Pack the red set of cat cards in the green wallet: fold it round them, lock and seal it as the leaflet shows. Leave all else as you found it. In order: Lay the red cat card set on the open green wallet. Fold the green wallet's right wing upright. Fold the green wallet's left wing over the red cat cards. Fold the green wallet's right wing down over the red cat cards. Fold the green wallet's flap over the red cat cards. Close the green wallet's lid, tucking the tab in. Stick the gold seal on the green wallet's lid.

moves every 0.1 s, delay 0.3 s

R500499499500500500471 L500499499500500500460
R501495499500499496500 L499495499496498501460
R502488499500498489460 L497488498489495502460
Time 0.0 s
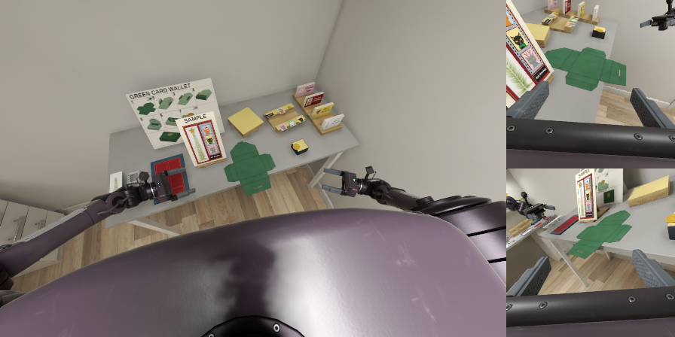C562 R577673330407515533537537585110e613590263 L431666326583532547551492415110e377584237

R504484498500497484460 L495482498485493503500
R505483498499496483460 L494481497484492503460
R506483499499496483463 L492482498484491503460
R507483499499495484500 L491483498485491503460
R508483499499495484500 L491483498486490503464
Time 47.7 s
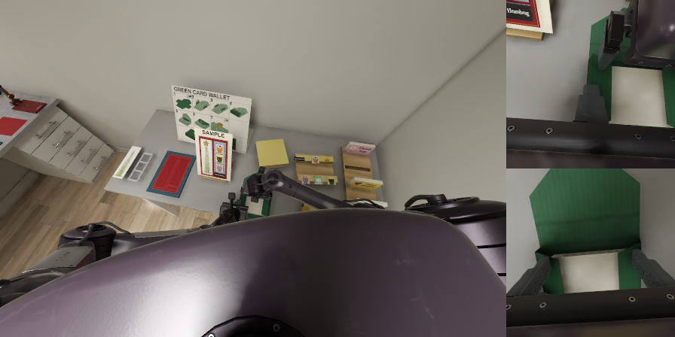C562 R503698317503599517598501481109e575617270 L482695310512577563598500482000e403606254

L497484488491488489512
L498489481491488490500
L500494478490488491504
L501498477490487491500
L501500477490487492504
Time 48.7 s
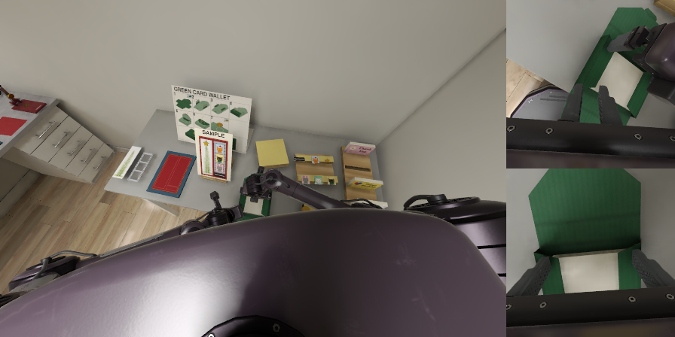C562 R502698317504599517598500481109e574617270 L480685295517590541590469531025e395606235

L502506480490485497500
L502506481491485498500
L502506482491484499500
L501507482491484500500
L502507482492484500500
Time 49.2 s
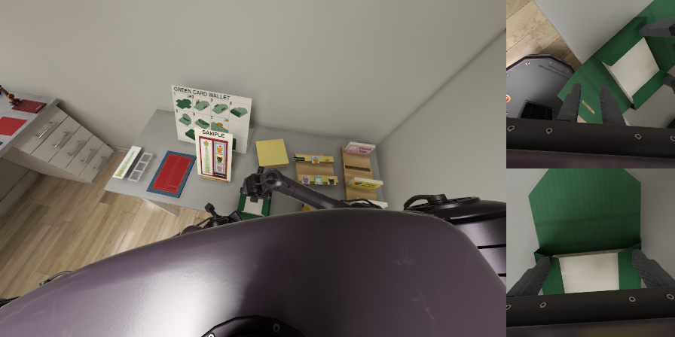C562 R502698318504599517598500481109e574617270 L481688284514595528574471561025e399609225

L502507483493483501500
L502508485493483502500
L502508486493484502500
L501508486493483503500
L501509487494483503500
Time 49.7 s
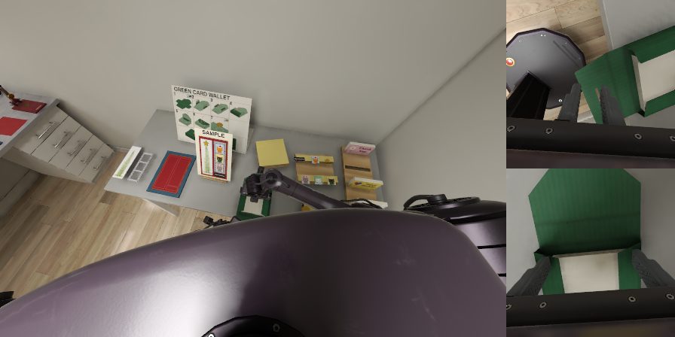C562 R502698318504599517598500481109e574617270 L481692275507598516550482585025e407613217

L502509487494483503500
L502509488494483504500
L502511490495485504500
L502514495498491503500
L501516499499497501500
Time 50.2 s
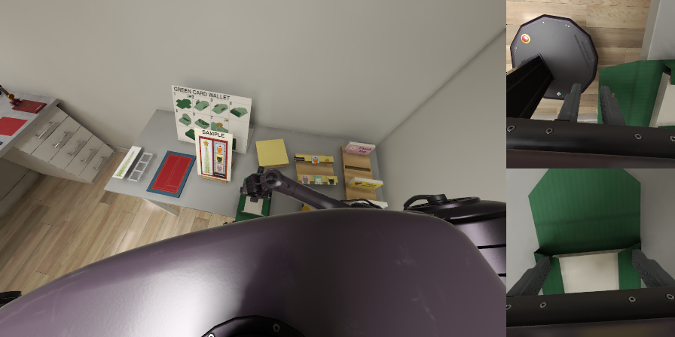C562 R502698318504599517598500481109e574617270 L482697267498600504520496598025e415616212

L500513502
L500510501
L501506501
L501503500
hold
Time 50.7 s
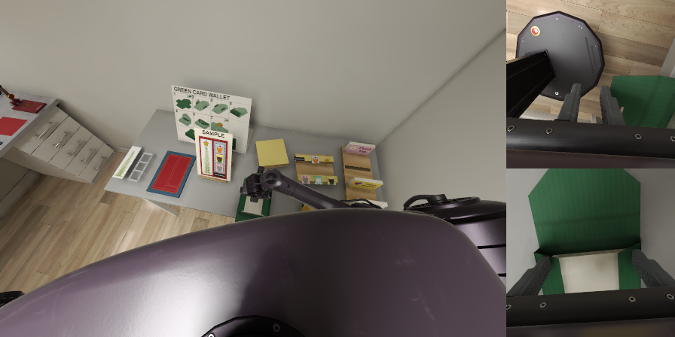C562 R502698318504599516598500481109e574617270 L482704266495600500509501600025e419618214

hold
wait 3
L501499498
hold
hold
hold
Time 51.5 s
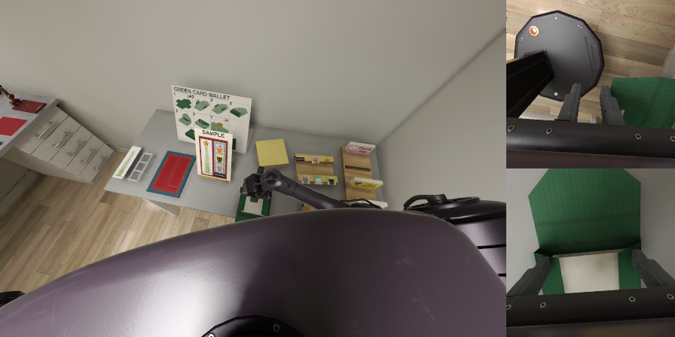C562 R502698318504599516598500481109e574617270 L482706266495600500509500600025e419618214

R503504499 L501501499502500496500
R504505499 L501503499503501492500
R504506498 L501503498503501491500
R505506498 L501503499503501491500
L501502500503502491500
L501502501503502491500
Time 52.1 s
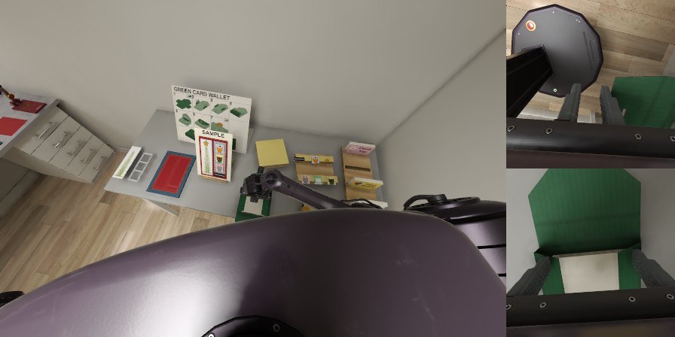C562 R502698318503599517598500481109e574617270 L482707266503600503510497599025e417616210

L501502501503502491500
L501502501504502491500
L501502502504503488500
L500501503504504484500
L501498503504505482500
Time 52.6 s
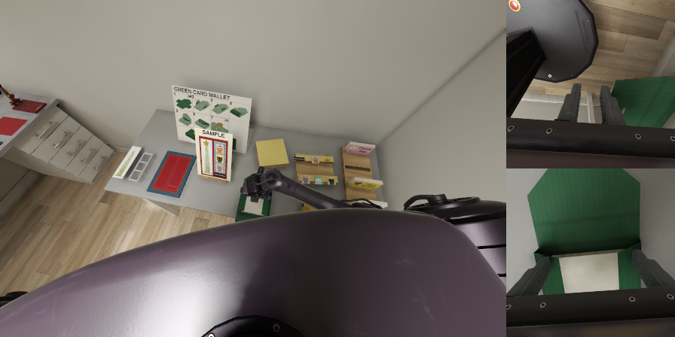C562 R503698318504599517598500481109e574617270 L483708267520598508512489599025e414614205

L502495503503506483500
L502491504501506484500
L501486505500506485500
L501482506499504487500
L502481507499502489500
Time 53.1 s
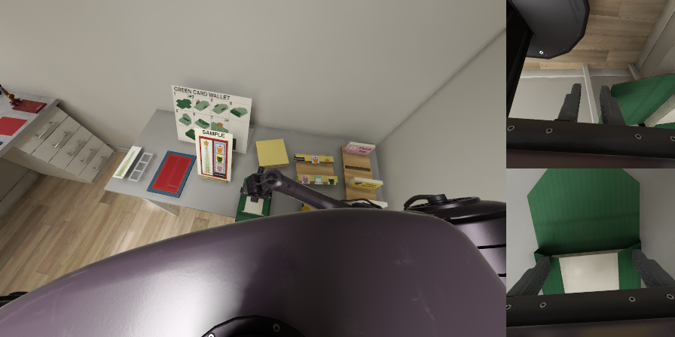C562 R503698318504599517598499481109e574617271 L483707268549586510516479596025e409612205

L503481509500502491500e498500505
L503481511501502493500
L504481515504501493500
L504483519508501493500
L504489521512501495500
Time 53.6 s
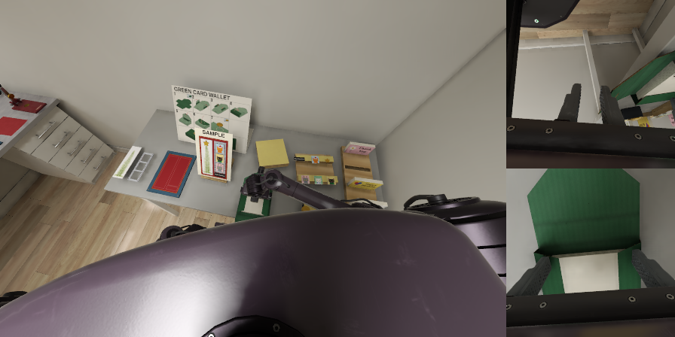C562 R503698318504599517598499480109e574617271 L484698271568573505518477596025e407611209

L504497520513500497500
L505505515509499498500
L504512511
L504516507500500501500
L503516503498500501500
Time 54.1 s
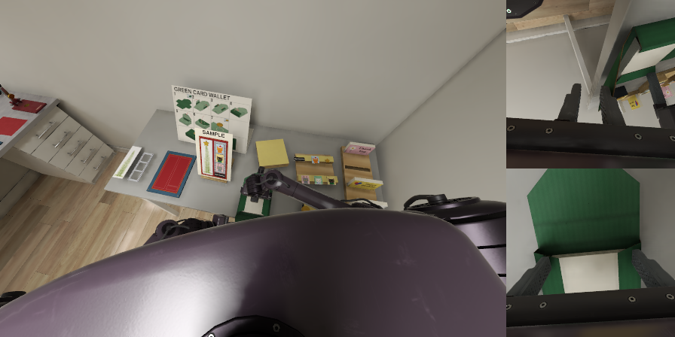C562 R503698318504599517598499480109e574617271 L485692280575564515517459590025e407612210

L501513499498500501500
L501510497498500501500
L501504501500500501500
L501497506503500500500
L502493510
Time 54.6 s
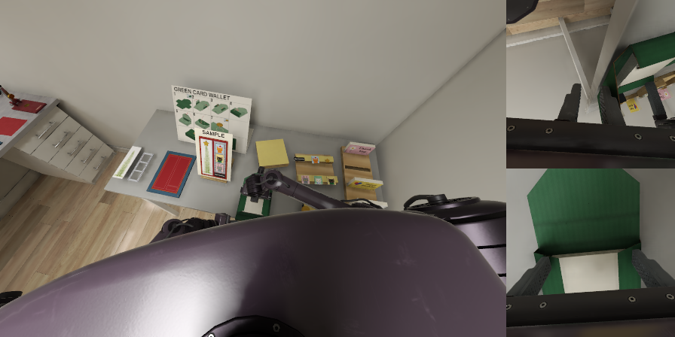C562 R503698318504599517598499480109e574617270 L486699281575564515517460590025e409614214

L503492512
L504493515
L504495516
L504497516
L504498515
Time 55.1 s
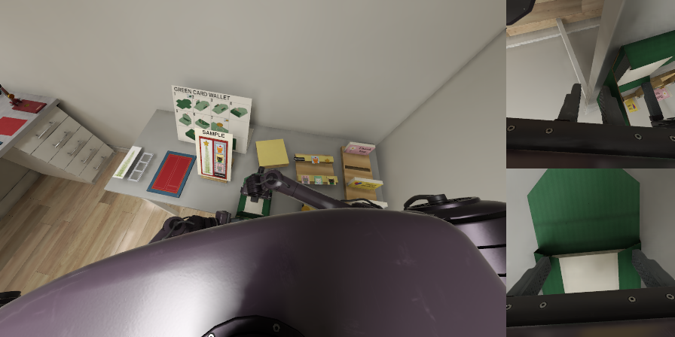C562 R503698318504599517598499480109e574617271 L487697286575564516517458589025e410615216

L503498513
L503498511
R503506498 L503500512
L503503510
L502505508
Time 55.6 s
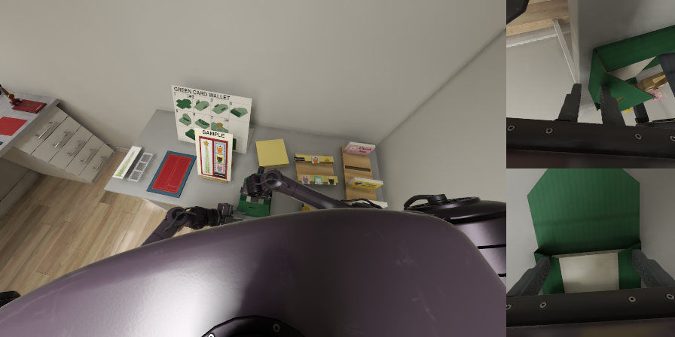C562 R503698318504599517598499480109e574617270 L488696293575564515517458589025e412616222

L502506503
hold
hold
L500502498
hold
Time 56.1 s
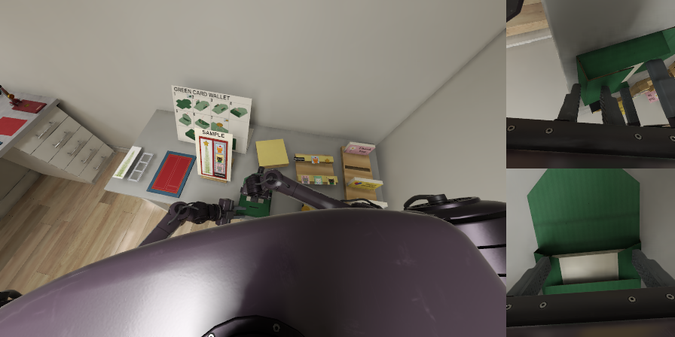C562 R503698318504599517598499480109e574617270 L489697298575564516517457589026e413617225

R503504498
R503496498 L500504497
R502484500500500500464 L500505496
R497473513497501498500 L500506496
R492469528492502496460 L499506496
R492478539490502495460 L496506497
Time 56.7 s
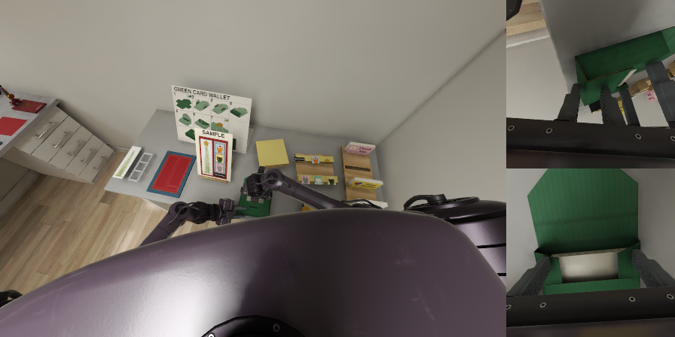C562 R503695317504599516598499480110e574617268 L489697298576563517516457589026e413617225

R494490545490501495460 L492506498
R495499549492498497460 L487506499
R497505549494494500460 L484506499
R500512548496490502460e491473550 L484506499
R502519544499486503460 L485506498
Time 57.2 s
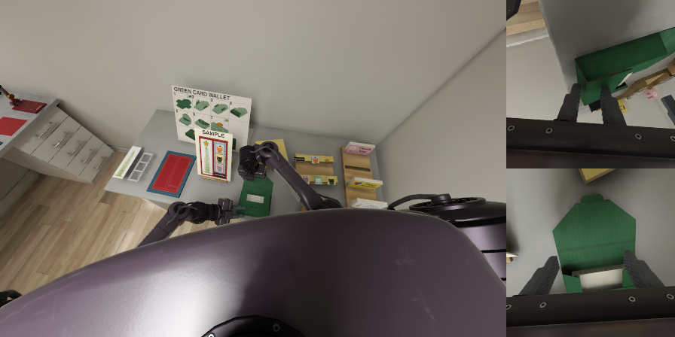C562 R500686339512599500597488480073e547617278 L486697298576562517516456588026e412617226

R505525534502484504460 L487506498
R507528523503484505460 L490506497
R506526511503490503460
R504520501502496501470
R503514497
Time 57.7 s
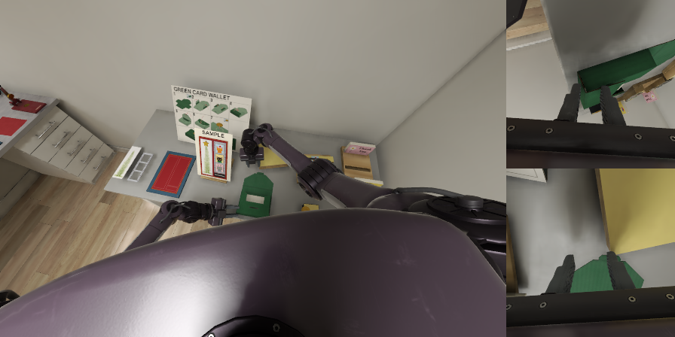C562 R501698359506600499600494506030e543604298 L480698298576563516517457589026e409615225

R503510496
R501506498
R500503499
R502503499
hold
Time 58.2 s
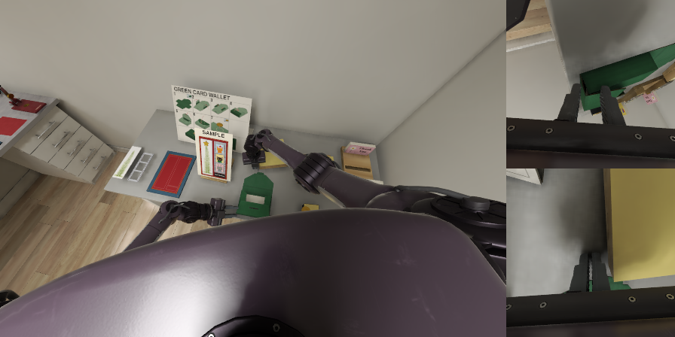C562 R501705360506600500599494510000e540602300 L479698298575564516517458589026e409615226

hold
R501487499
R502473497500501500500
R505468492500504501500
R509472483500506500500e519517481
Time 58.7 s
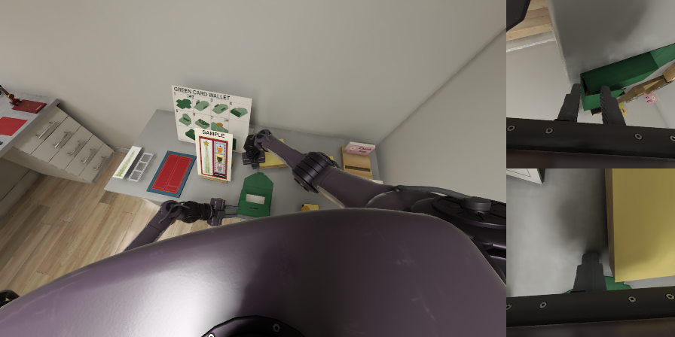C562 R501703360506600500599494510000e542603300 L479698298575564516517458589026e409615226

R513478470500507500500
R517483458500508500500
R520489453501508501500
R521493453501507502500
R521496453500506503500e513517448
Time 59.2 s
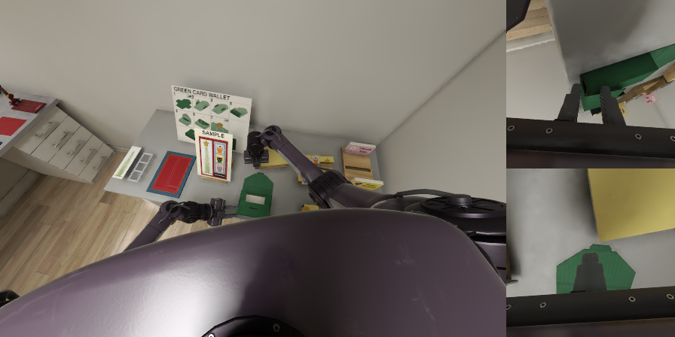C562 R506690348505600500600495499000e553614285 L479698298575564516517458589026e409615225

R519498452500506504500e514513444
R519501451501506505500e524506448
R519504452501505507500e537498454
R518507453501504509500e546490458
R516510454501503511500e551482462
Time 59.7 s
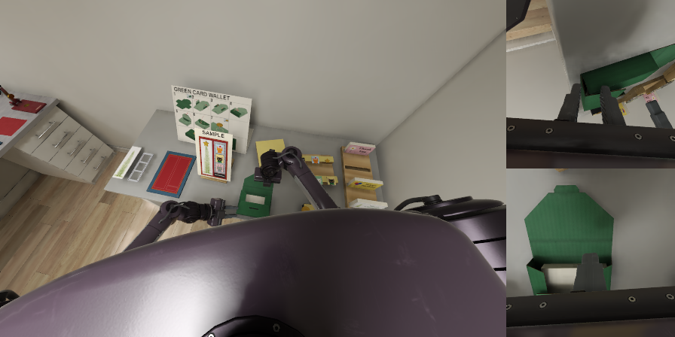C562 R516688322498600503599503487000e565622257 L479698298575564516517458589026e409615226

R514516456500502513500e549476466
R511521461501501513500e539476471
R505524478501501508500
R497524493
R493520501
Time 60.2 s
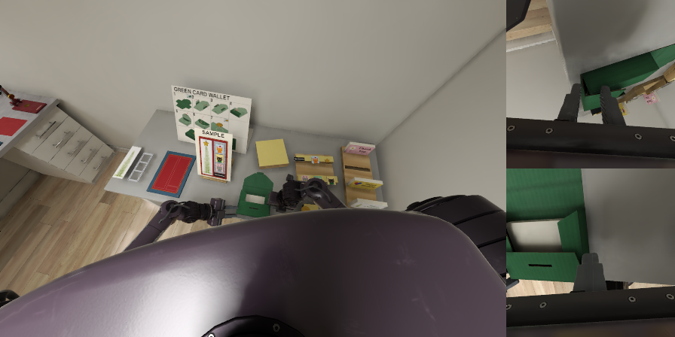C562 R524695298477597505596523482000e590612236 L479698299575564516517458589026e409615226

R493514501
R494506501 L500500500
R494501500 L501498499
R493499500 L501497499
R490499500 L501497499
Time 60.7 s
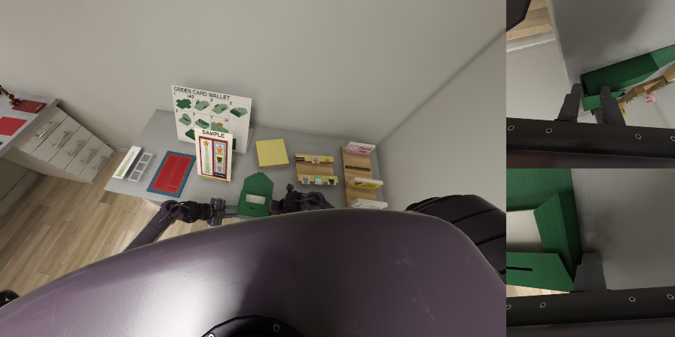C562 R521704297475597505595526482000e589613237 L479698298575564516517458589025e409615226

R487499501 L502497500
R484499502
R482498502
R481498502 L506499498
R483499502 L507500498
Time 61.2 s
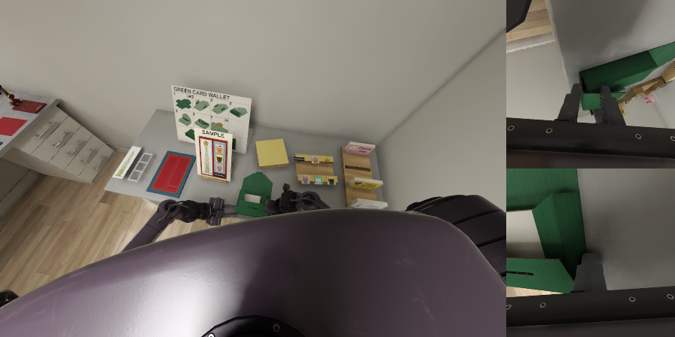C562 R517705298476597505595524481000e586614239 L478697299574565517516458589026e408615226

R484498501 L509501497
R487497501 L510502497
R490497500e496501497 L511503496
R492497500
L501503498
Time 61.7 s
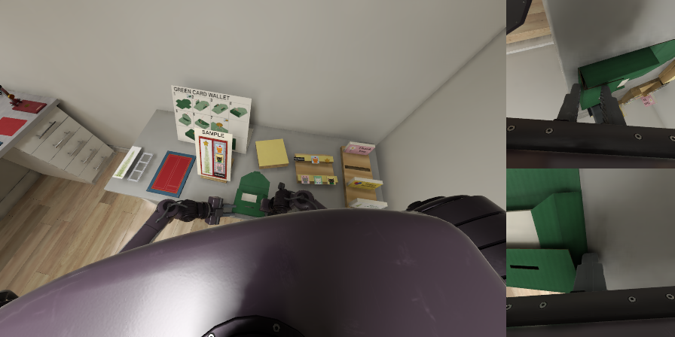C562 R514705299478597504596523481000e583616241 L477697300574565518516458589026e407615226

hold
hold
R504500499499500495500 L501501498
R508502498498500489500
R508503498497501486500 L501500498
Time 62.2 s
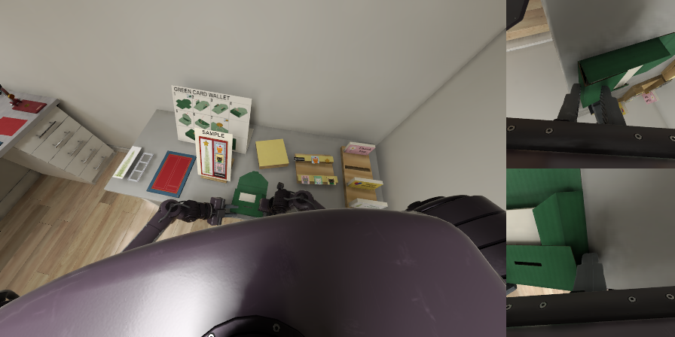C562 R512704299475597505595525482000e583616240 L479697299575564517517457589026e409615226

R506503498497501486500
R502502499499500491500 L501500499
R499502500
R496502500
R492502501 L501501500
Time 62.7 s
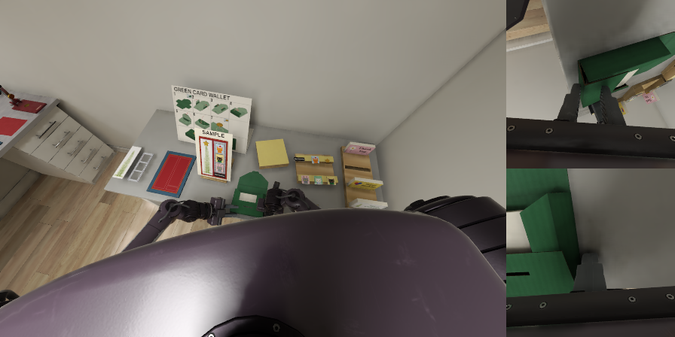C562 R515705298496600501598504480000e579618244 L479697299575564516517458589026e409615226

R489501502 L501501501
R489501502500500501500
R493499501 L500502501
R500494499
R506478498 L500502500
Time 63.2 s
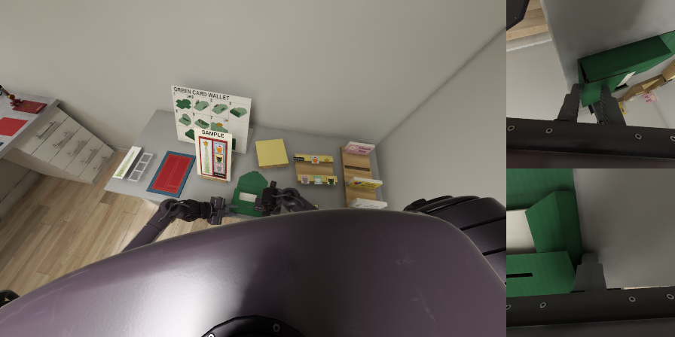C562 R512705299498600500598502480000e576619246 L479697300575564516517458589026e408615227

R509467497 L500503499
R506476498
hold
hold
hold
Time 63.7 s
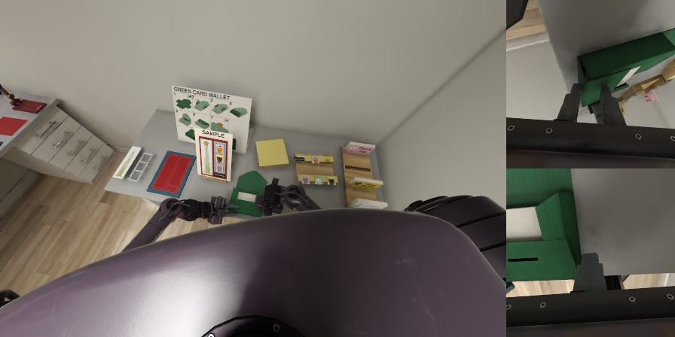C562 R514695299497600501598504480000e576618240 L480697300575564516517457589026e409615228

R501500499
hold
R502499499
R502499499
hold
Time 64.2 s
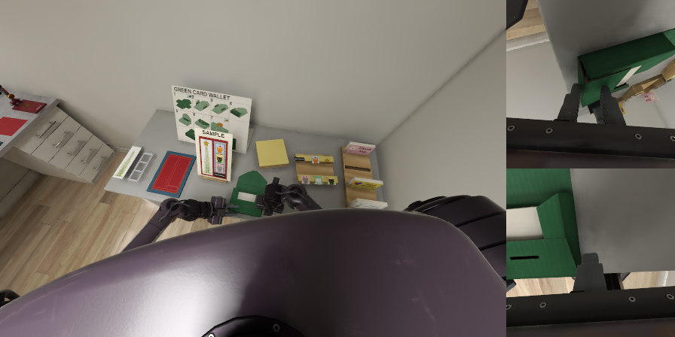C562 R514695299497600501598503480000e576619239 L480697300576563516517457589026e409615227

R501500499
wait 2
R488493510500500500530
R476488520500500499500
R468492526500501498500
R465499528
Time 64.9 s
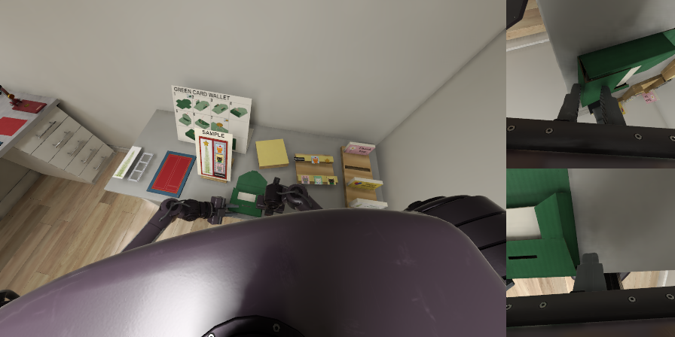C562 R514695299497600501598503480000e573619240 L480697300576564516517457589026e409615227

R466504529500501499500 L500502499
R470507525500500498500
R483512514500500499500
R495515504
R501513499
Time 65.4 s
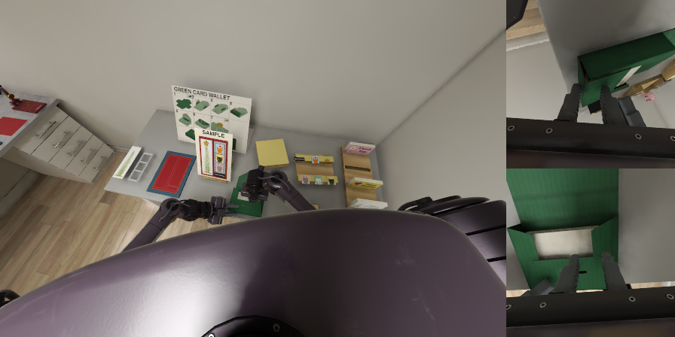C562 R497693314500600500598500479030e557623257 L480697300576563516517457589026e409615227

R502508499500500501539e501500501
R501504499e499500498
R501501499500500500500
hold
hold
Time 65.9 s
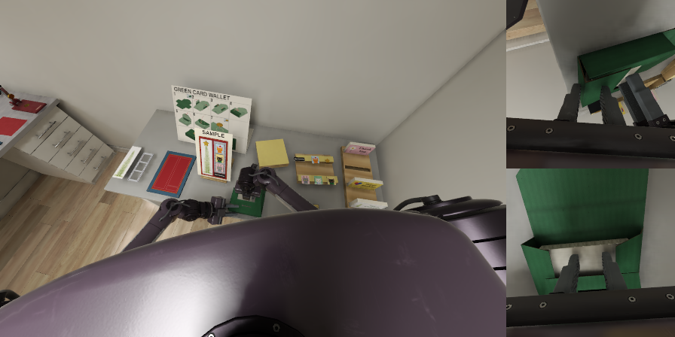C562 R494700316500600500598500479030e557622260 L480697300576564516517457589026e409615227

hold
R501498499500500500493
R501490500
R501484500
R501488499
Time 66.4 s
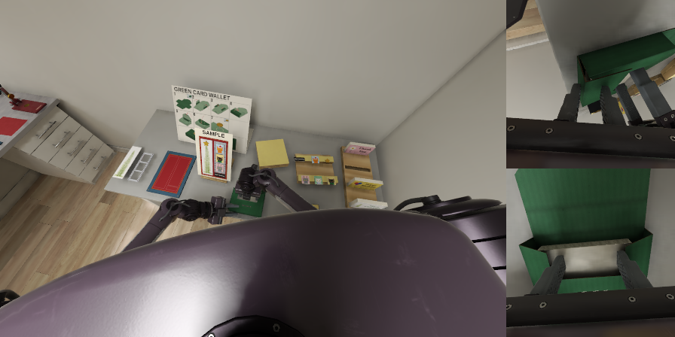C562 R494700316500600500598500479069e557622260 L480697300576563516517457589026e409615227

hold
hold
hold
hold
hold
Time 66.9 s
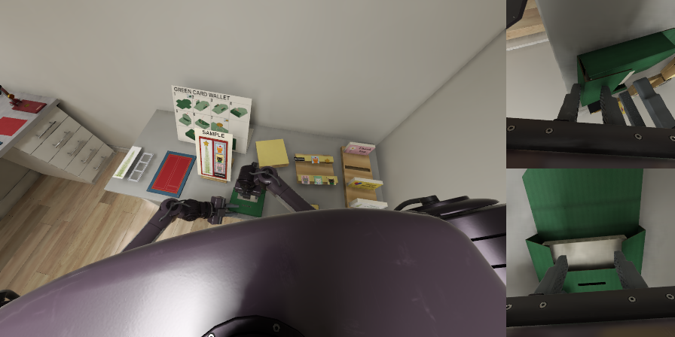C562 R494695316500600500598500479062e556623258 L480697300576563516517457589026e409615227

hold
R500499500
R499499500
hold
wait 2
R503488514500497500480 L500504499
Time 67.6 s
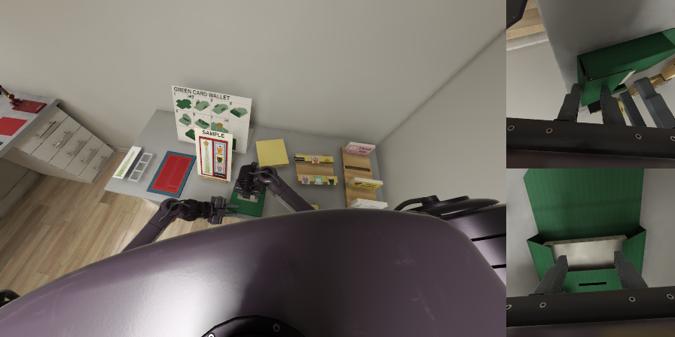C562 R493695317500600500598500479062e556623258 L480697300576563516517457589026e409615227

R506479530500494499460 L500505500
R507483540500493499460
R508493544500493498460
R509499546500493498500
R509503546501493499460
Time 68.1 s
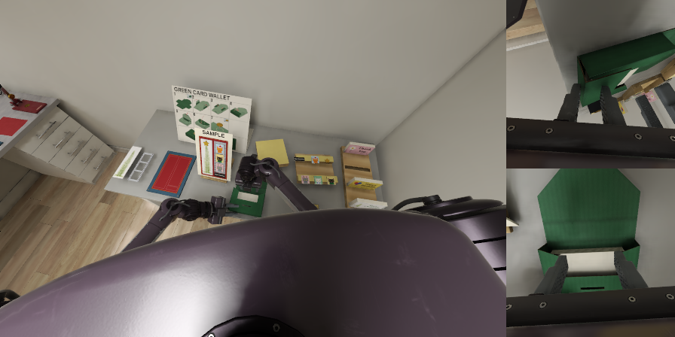C562 R495689328501600500599499486062e550622264 L480697301576563516517457589026e409616228

R510507545501492499462
R509512543500492499500
R507520538500493499500e490477539
R506526531500494499500
R505524516501496499500
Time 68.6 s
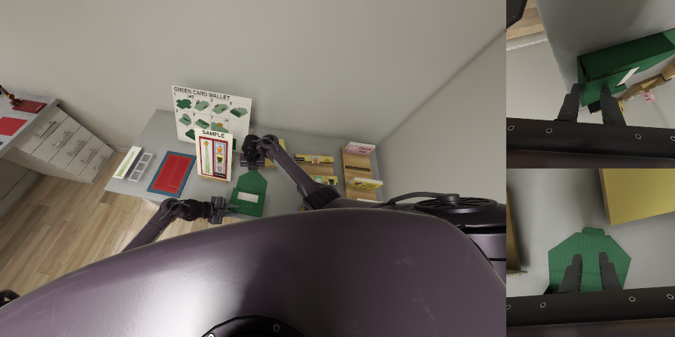C562 R500692353504600500600496501009e547613286 L480697300576563516517457589026e409615228

R502519503
R501515496
R501509496
R501506498
R500503499
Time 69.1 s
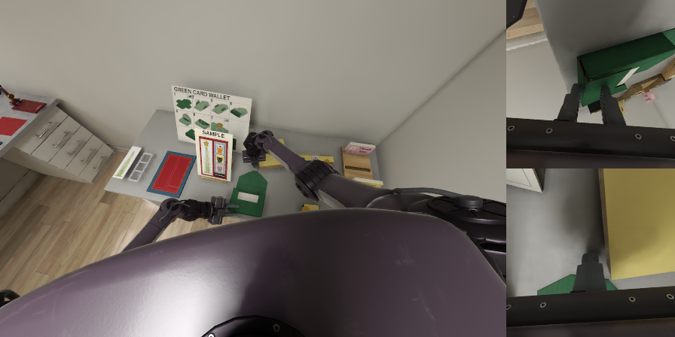C562 R502704361506600500600494507000e541605297 L480697300576563516517457589026e409615227

R500503499
hold
hold
R499503493 L500505500
R498503489 L500506500
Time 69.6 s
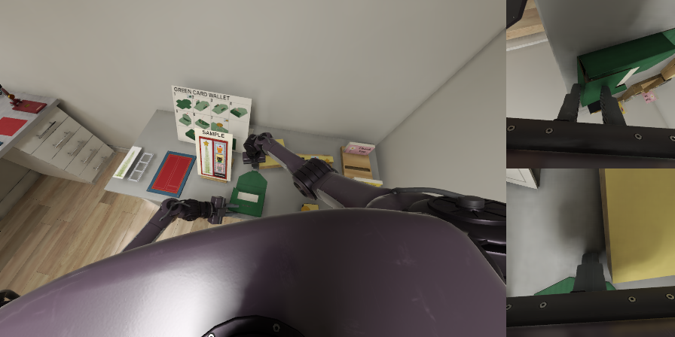C562 R502705361506600501600494507000e540605298 L480697301576563516517457589026e409616228

R498503488
R499502490
hold
hold
R501501496
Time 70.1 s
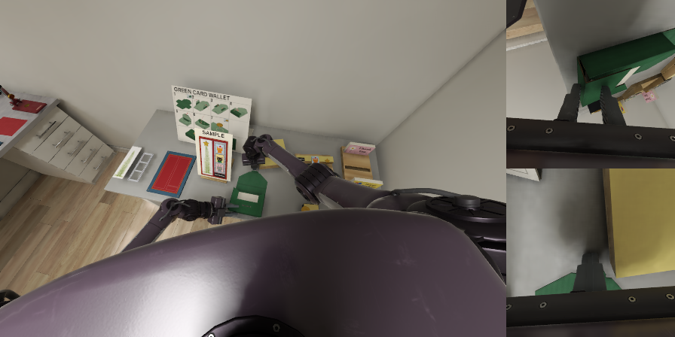C562 R501705358505600501600494507000e542607295 L480697300576563516517457589026e409615228

R501501496499500501500
R501500496499500502500
R501500496499500504500 L500506500499499502500
R501500497500500509500
R500499497502500514500
R501498497504499516500
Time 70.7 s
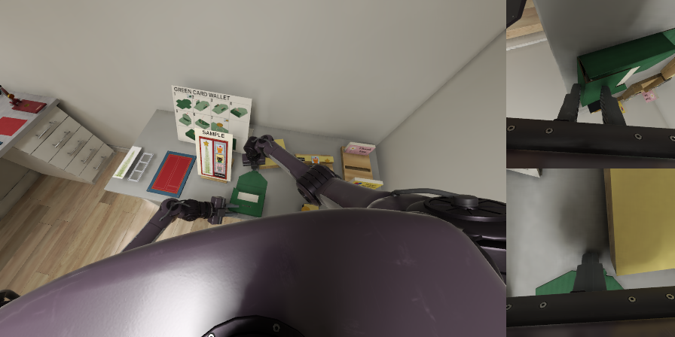C562 R501705358502600501600498507000e544608293 L480697300576563516517457589026e410615227

R501498497506498515500
R501499497508498512500
R500499496509498510500
R499499494506499507500
R499499492502499502500
